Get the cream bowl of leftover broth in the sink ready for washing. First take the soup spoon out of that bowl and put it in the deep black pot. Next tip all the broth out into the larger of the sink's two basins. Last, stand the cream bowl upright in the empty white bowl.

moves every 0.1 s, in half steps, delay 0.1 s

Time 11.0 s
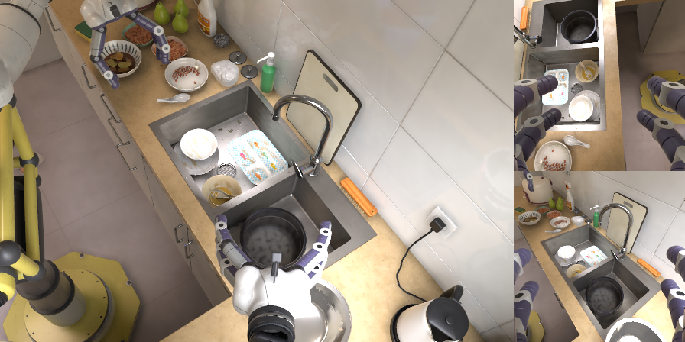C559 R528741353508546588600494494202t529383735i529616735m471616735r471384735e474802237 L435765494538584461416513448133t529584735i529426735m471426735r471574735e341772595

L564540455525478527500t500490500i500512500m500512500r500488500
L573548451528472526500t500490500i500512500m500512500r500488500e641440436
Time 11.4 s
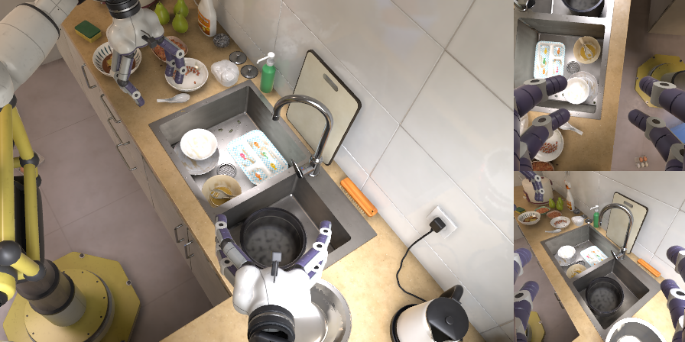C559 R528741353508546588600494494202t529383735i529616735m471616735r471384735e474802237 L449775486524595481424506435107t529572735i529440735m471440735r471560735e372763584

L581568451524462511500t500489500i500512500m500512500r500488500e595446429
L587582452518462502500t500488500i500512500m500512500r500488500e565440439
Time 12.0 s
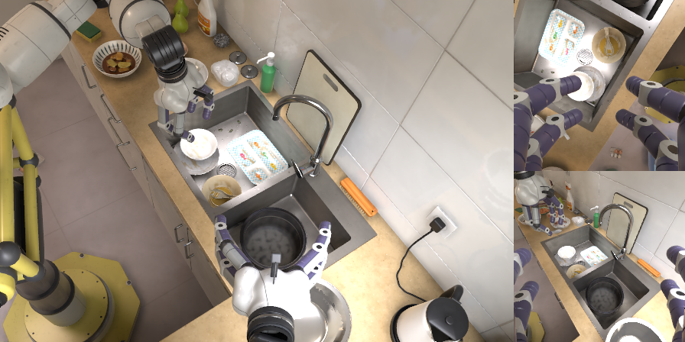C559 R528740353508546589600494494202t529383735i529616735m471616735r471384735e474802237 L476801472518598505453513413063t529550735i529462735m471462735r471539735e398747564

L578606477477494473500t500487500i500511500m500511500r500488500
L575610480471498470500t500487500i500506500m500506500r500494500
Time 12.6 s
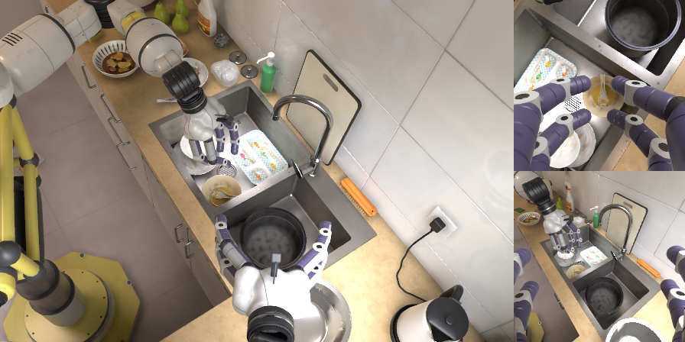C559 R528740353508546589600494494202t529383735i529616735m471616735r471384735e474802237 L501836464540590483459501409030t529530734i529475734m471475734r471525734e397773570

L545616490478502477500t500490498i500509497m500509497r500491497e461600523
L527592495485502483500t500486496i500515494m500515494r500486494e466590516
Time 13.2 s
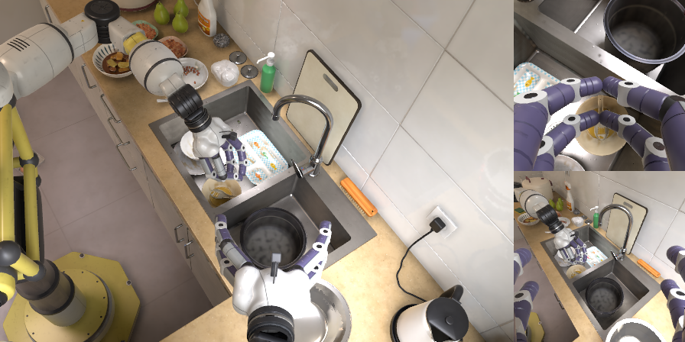C559 R528740353508546589600494494202t529383735i529616735m471616735r471384735e474802237 L510859462550582472458495410015t529522734i529482733m471481733r471519733e390795574

Lt500503501r500506502
hold
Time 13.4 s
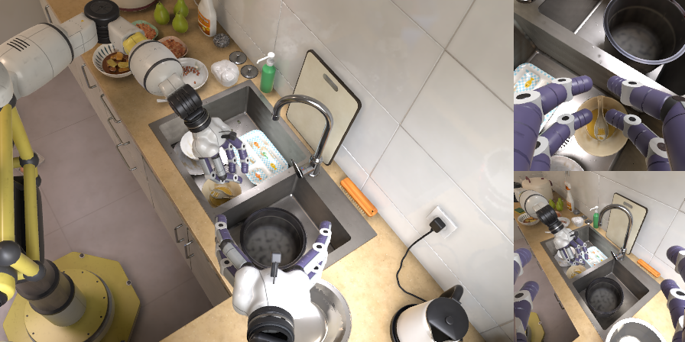C559 R528740353508546589600494494202t529383735i529616735m471616735r471384735e474802237 L510859462551581472458495410023t529524735i529476734m471476734r471523734e390795574

L500510502
L497534504
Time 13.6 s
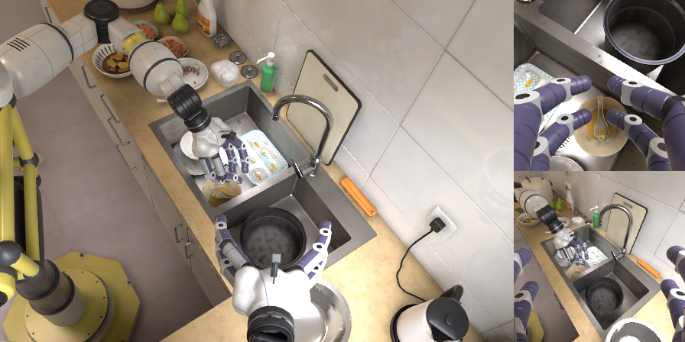C559 R528740353508546589600494494202t529383735i529616735m471616735r471384735e474802237 L510860462551581472458495410024t529524735i529475734m471475734r471524735e390796574

L497566504
L498594500498502498500
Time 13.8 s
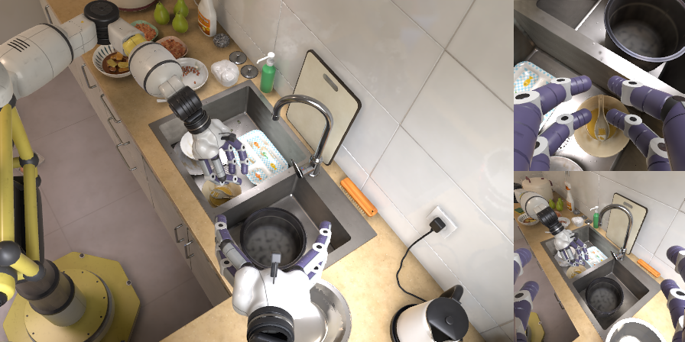C559 R528740353508546589600494494202t529383735i529616735m471616735r471384735e474802237 L510864462550582472458495410024t529524735i529475734m471475734r471524735e390797574

L499606494
L503598486
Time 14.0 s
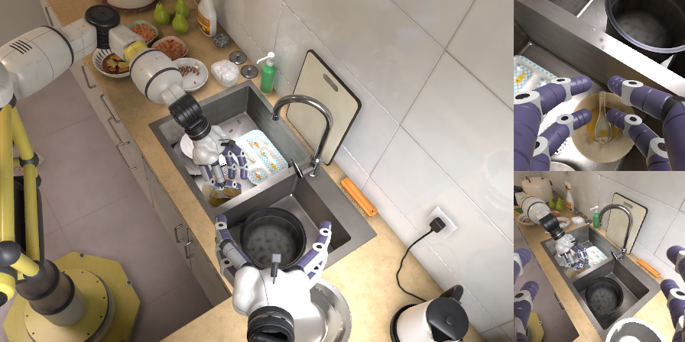C559 R528741353508546589600494494202t529383735i529616735m471616735r471384735e474802237 L510875462550581471457495410024t529524735i529475734m471475734r471524735e389802574

L505580483
L505558485e506526489
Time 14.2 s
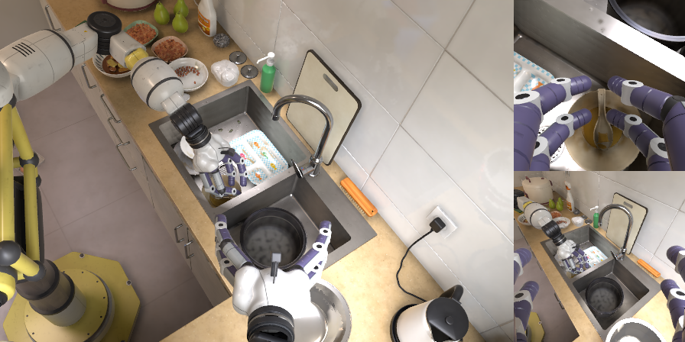C559 R528740353508546589600494494202t529383735i529616735m471616735r471384735e474802237 L511885460550581471457495410024t529525735i529475734m471475734r471524735e389808572

L502540488
L501528494
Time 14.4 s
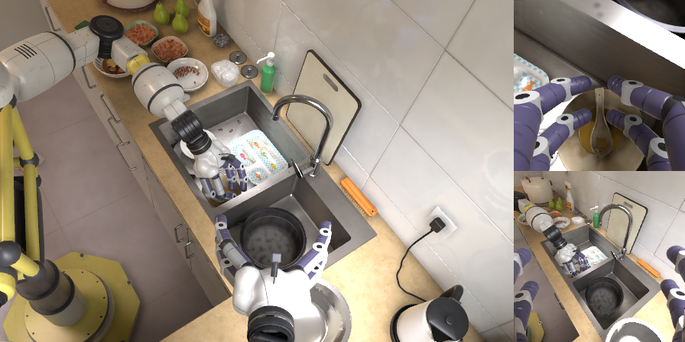C559 R528741353508546589600494494202t529383735i529616735m471616735r471384735e474802237 L511890459551581471457495410024t529525735i529475734m471475734r471524735e389811571

L501524494
hold
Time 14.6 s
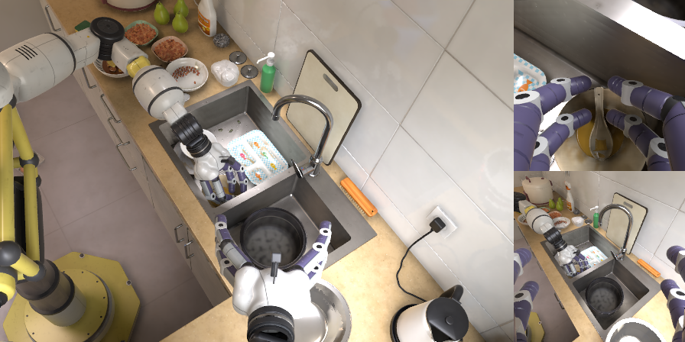C559 R528740353508546589600494494202t529383735i529616735m471616735r471384735e474802237 L511893458551581471457495410024t529525735i529475734m471475734r471524735e390812570

L500504498
hold
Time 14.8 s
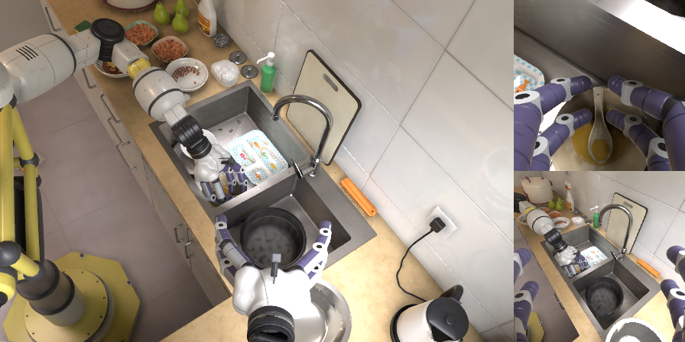C559 R528740353508546589600494494202t529383735i529616735m471616735r471384735e474802237 L511894458551581471457495410024t529525735i529475734m471476734r471524735e390813570

hold
hold
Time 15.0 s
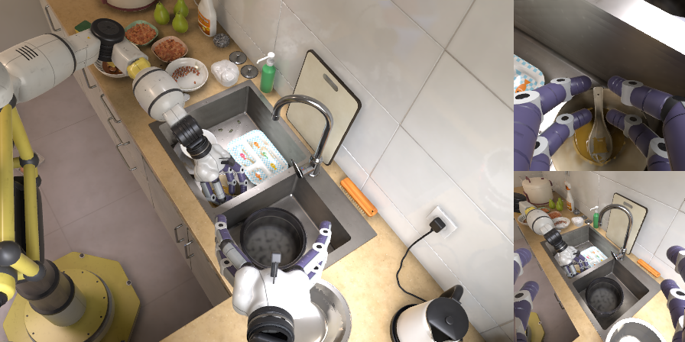C559 R528740353508546589600494494202t529383735i529616735m471616735r471384735e474802237 L511894458551581471457495410024t529525735i529475734m471476734r471524735e390813570

hold
hold
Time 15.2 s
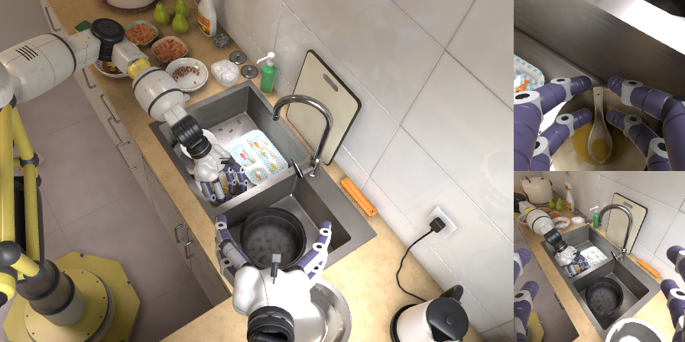C559 R528740353508546589600494494202t529383735i529616735m471616735r471384735e474802237 L511894458551581471457495410024t529525735i529475734m471476734r471524735e390813570

Lm500509500r500491499
Lm500510498r500489498
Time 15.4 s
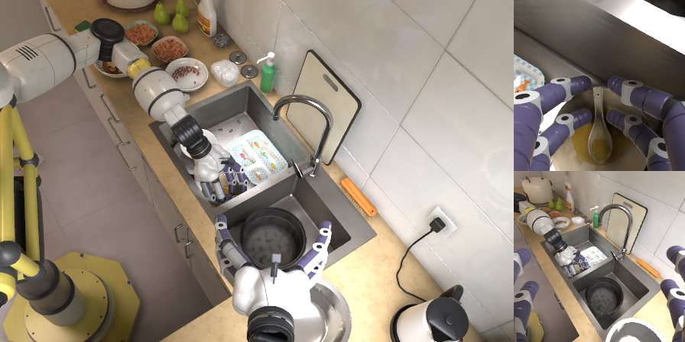C559 R528740353508546589600494494202t529383735i529616735m471616735r471384735e474802237 L511894458551581471457495410024t529525735i529475734m471476734r471524735e390813570

Lm500511498r500489497
Lm500513496r500488496
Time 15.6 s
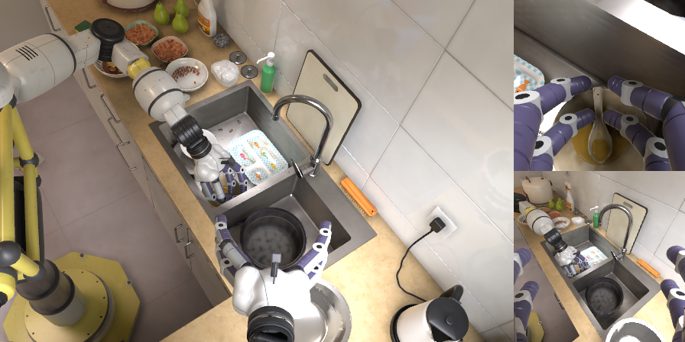C559 R528740353508546589600494494202t529383735i529616735m471616735r471384735e474802237 L511894458551581471457495410024t529525735i529475734m471481734r471518734e390813570

Lm500514495r500486495
Lm500513495r500486494
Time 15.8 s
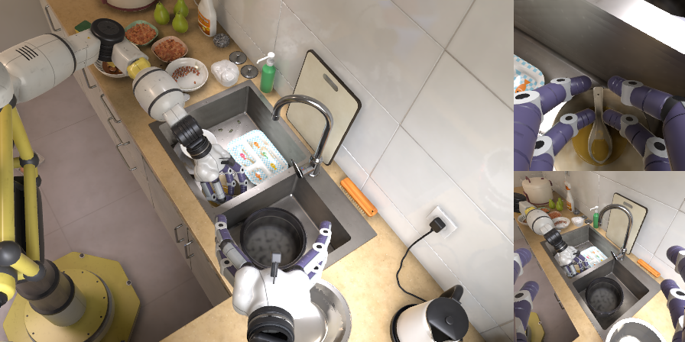C559 R528740353508546589600494494202t529383735i529616735m471616735r471384735e474802237 L511894458551581471457495410024t529525735i529475734m471482734r471518734e390813570

Lr500485494
hold
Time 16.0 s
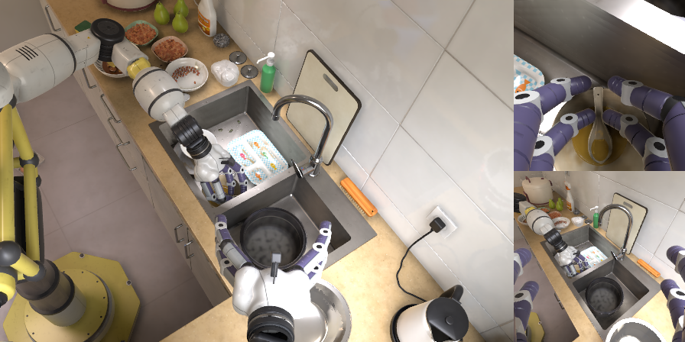C559 R528740353508546589600494494202t529383735i529616735m471616735r471384735e474802237 L511894458551581471457495410024t529525735i529475734m471482734r471518734e390813570

Lr500485494
hold
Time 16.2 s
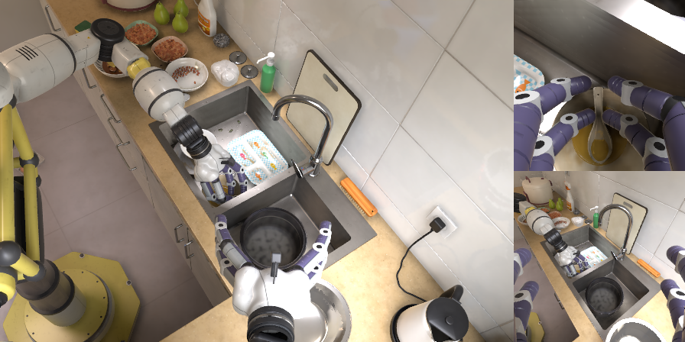C559 R528740353508546589600494494202t529383735i529616735m471616735r471384735e474802237 L511894458551581471457495410024t529525735i529475734m471482734r471517734e390813570

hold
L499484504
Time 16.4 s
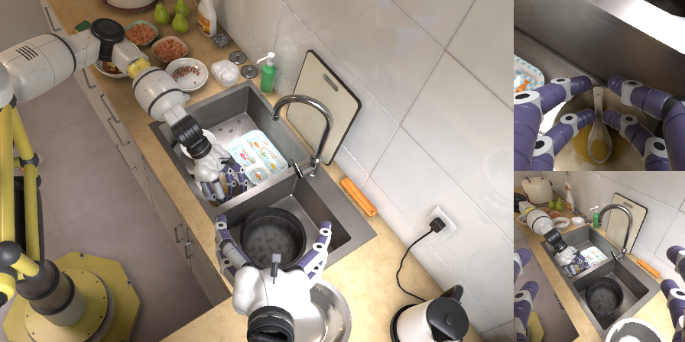C559 R528740353508546589600494494202t529383735i529616735m471616735r471384735e474802237 L511894458551581471457495410024t529525735i529475734m471482734r471517734e390813570

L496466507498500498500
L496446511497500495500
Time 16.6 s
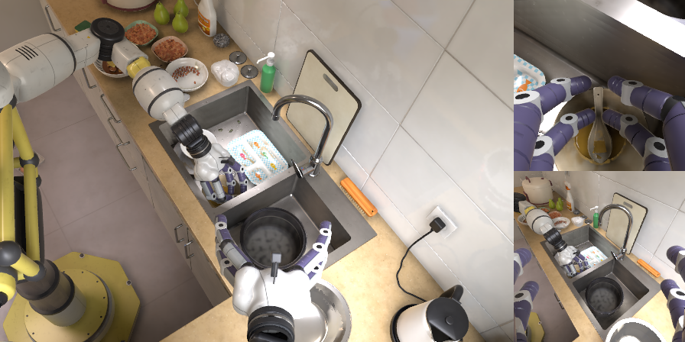C559 R528741353508546589600494494202t529383735i529616735m471616735r471384735e474802237 L511892458552581471457495410024t529525735i529475734m471482734r471517734e390813570

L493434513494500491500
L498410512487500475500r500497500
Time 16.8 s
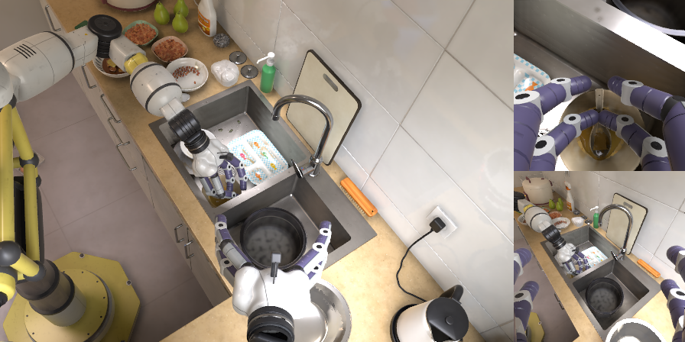C559 R528740353508546589600494494202t529383735i529616735m471616735r471384735e474802237 L511886460553579470457495410024t529525735i529475734m471488732r471510731e388811572

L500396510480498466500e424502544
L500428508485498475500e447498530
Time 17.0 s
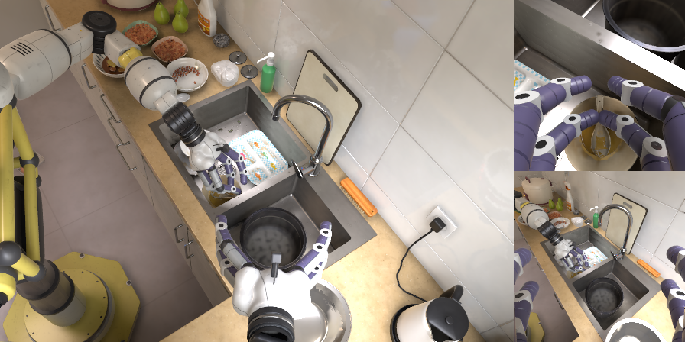C559 R528741353508545589600494494202t529383735i529616735m471616735r471384735e474802237 L511875460561571466457494410024t529525735i529475734m471488732r471510732e383810576

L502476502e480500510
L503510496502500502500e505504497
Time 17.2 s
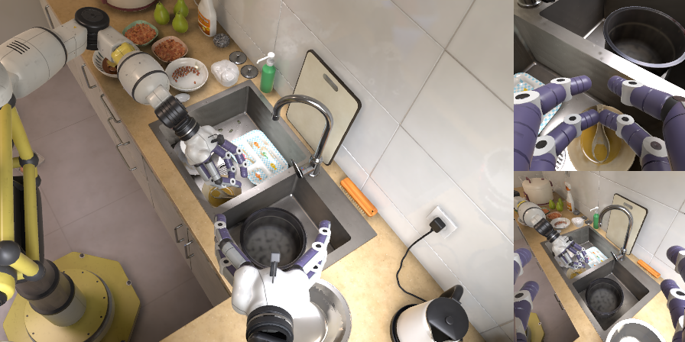C559 R528740353508546589600494494202t529383735i529616735m471616735r471384735e474802237 L511869461566565464457493410024t529524735i529475734m471489732r471511732e377810579

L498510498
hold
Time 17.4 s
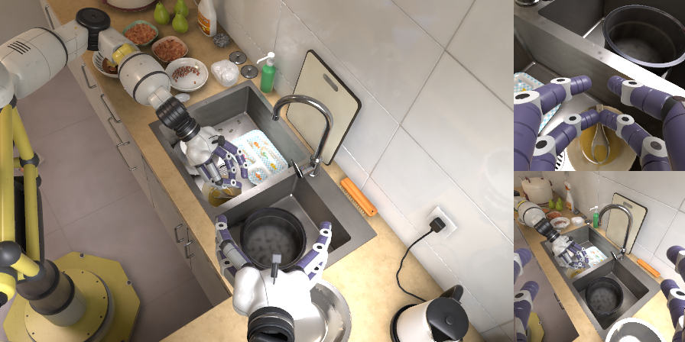C559 R528741353508546589600494494202t529383735i529616735m471616735r471384735e474802237 L511870461565567464457494410024t529524735i529475734m471489732r471511732e377810579

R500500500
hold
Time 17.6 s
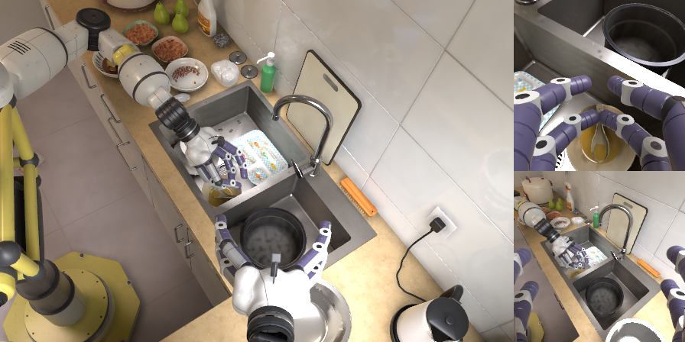C559 R528740353508546589600494494202t529383735i529616735m471616735r471384735e474802237 L511870461565567464457494410024t529524735i529475734m471489732r471511732e377810579

R500500498 L502504500501500504500m500486503r500514502
L502518498507498516500
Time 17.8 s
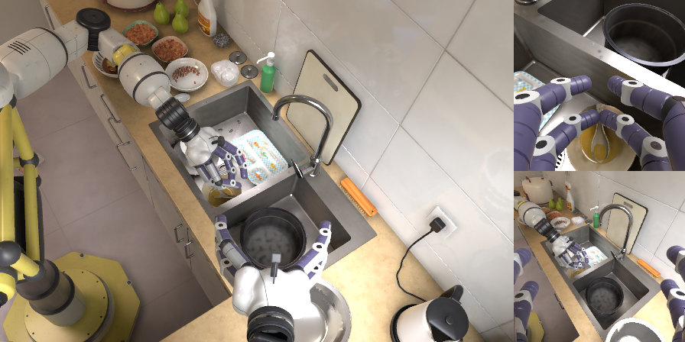C559 R528740353508546589600494494202t529383735i529616735m471616735r471384735e474802237 L511871461565568465457494410024t529524735i529475734m471488732r471512733e378810578

L505532497511496525500
L503540494513494527500
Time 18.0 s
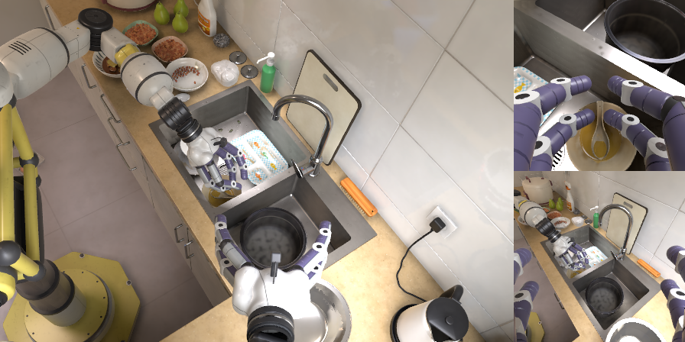C559 R528740353508546589600494494202t529383735i529616735m471616735r471384735e474802237 L511873461561572467459493409024t529524735i529475734m471478734r471522734e380809578

L503544494511494525500
L501544494
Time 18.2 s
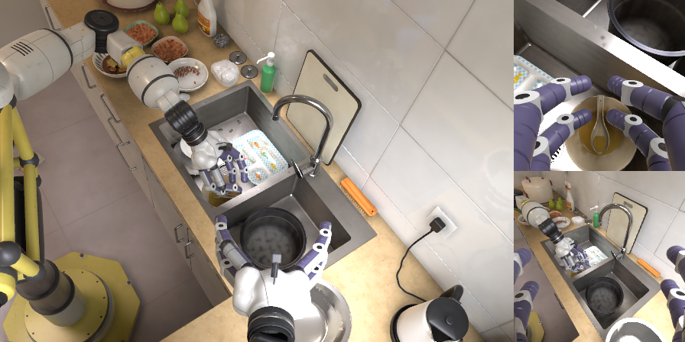C559 R528741353508546589600494494202t529383735i529616735m471616735r471384735e474802237 L511878460555579471461493408024t529524735i529475734m471476735r471524734e386808574

L503546494503498507500
L501546494
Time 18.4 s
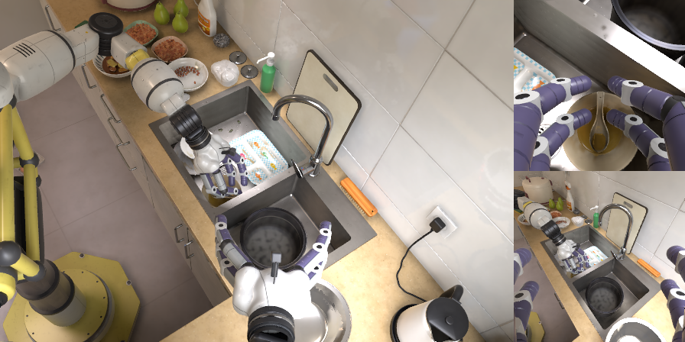C559 R528741353508546589600494494202t529383735i529616735m471616735r471384735e474802237 L511883460551582473462493408024t529525735i529475734m471475735r471525734e390808571

L501542494
R500500500 L499538494
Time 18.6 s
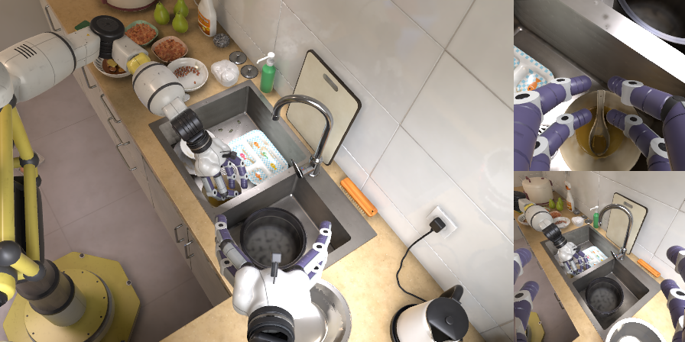C559 R528740353508546589600494494202t529383735i529616735m471616735r471384735e474802237 L511887459551582473462493408024t529525735i529475734m471475735r471525734e391810570

L501530496
L500528498
